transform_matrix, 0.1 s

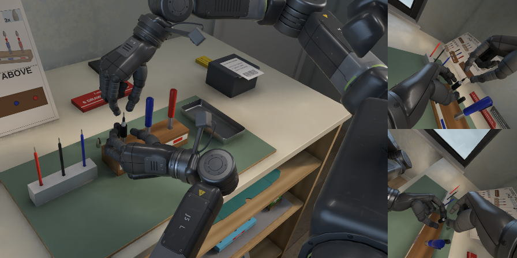R 526 -43 956, 2 6 -100, 27 96 6, 5, tips 15 32 125, 16 61 125, 6 44 74, -10 41 66, -22 39 59. L 520 -41 891, 85 -49 -21, -50 -87 0, 25, tips 14 -27 125, 23 -66 125, 6 -67 125, -10 -40 66, -21 -39 60. Base. Camera 136 432 1376, 35 -72 -60, -85 -51 12
right matrix: -0.963 0.270 0.018 0.526 0.271 0.961 0.057 -0.043 -0.002 0.060 -0.998 0.956; gripper: 0.005; thumb: 0.015 0.032 0.125; index: 0.016 0.061 0.125; middle: 0.006 0.044 0.074; ring: -0.010 0.041 0.066; little: -0.022 0.039 0.059
left matrix: 0.180 -0.498 0.848 0.520 -0.107 -0.867 -0.486 -0.041 0.978 -0.003 -0.210 0.891; gripper: 0.025; thumb: 0.014 -0.027 0.125; index: 0.023 -0.066 0.125; middle: 0.006 -0.067 0.125; ring: -0.010 -0.040 0.066; little: -0.021 -0.039 0.060
base: 0.000 0.000 0.000

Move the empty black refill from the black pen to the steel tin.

right matrix: -0.963 0.269 0.018 0.526 0.270 0.961 0.056 -0.044 -0.002 0.059 -0.998 0.937; gripper: 0.006; index: 0.016 0.062 0.126; little: -0.021 0.040 0.059
left matrix: 0.181 -0.498 0.848 0.520 -0.107 -0.867 -0.486 -0.041 0.978 -0.003 -0.210 0.891; thumb: 0.015 -0.026 0.125
